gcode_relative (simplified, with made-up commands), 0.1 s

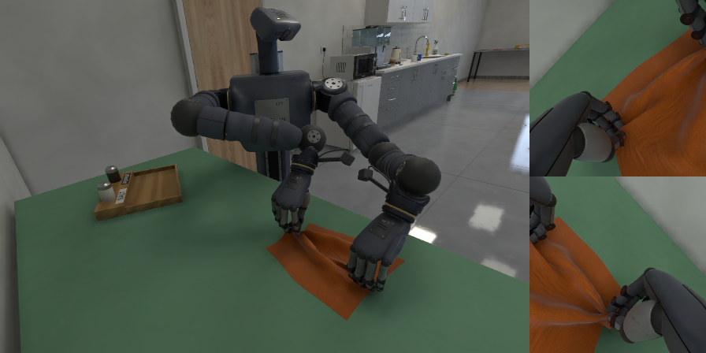R 544 21 42, 0 0 -100, 78 -63 0, 0, tips 16 42 122, 22 54 126, 4 53 124, -12 49 122, -28 50 109. L 681 142 15, 0 0 -100, -52 86 0, 0, tips 17 -50 121, 21 -66 125, 3 -58 125, -13 -59 122, -28 -61 109. Base. Camera 1077 -48 444, -90 0 -43, 4 100 -7

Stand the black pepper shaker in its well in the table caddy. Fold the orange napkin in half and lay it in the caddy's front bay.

T1 G91 G1 X-0.1 Y0.1 Z1.0
T2 G91 G1 X0.3 Y0.4 Z2.3
